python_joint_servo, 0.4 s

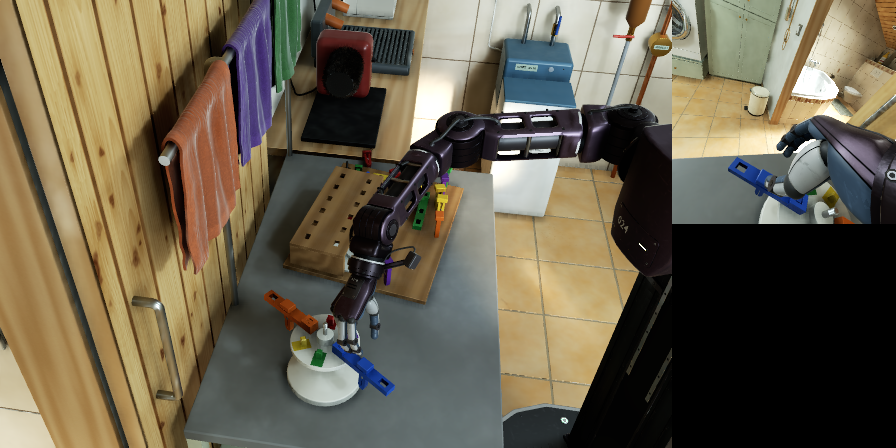R joints 86 21 -99 65 105 -40 9, 616 24 186, -18 28 -94, 83 56 0, 33, tips 13 16 104, 20 62 105, 5 62 106, -9 34 55, -19 34 49. Torso joints 750. Base. Camera 852 746 1093, -18 -74 -65, -97 23 2
arm.servo_j([1.506, 0.359, -1.723, 1.127, 1.826, -0.694, 0.163])
arm.gripper.move(0.033)
arm.move_thumb(0.013, 0.016, 0.104)
arm.move_index(0.020, 0.062, 0.105)
arm.move_middle(0.005, 0.062, 0.106)
arm.move_ring(-0.009, 0.034, 0.055)
arm.move_little(-0.019, 0.034, 0.049)
torso.move(0.750)
base.move(0.000, 0.000, 0.000)

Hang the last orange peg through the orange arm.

arm.servo_j([1.507, 0.354, -1.723, 1.121, 1.827, -0.696, 0.163])
arm.move_ring(-0.009, 0.034, 0.056)
arm.move_little(-0.018, 0.034, 0.049)
base.move(0.014, 0.051, -0.142)
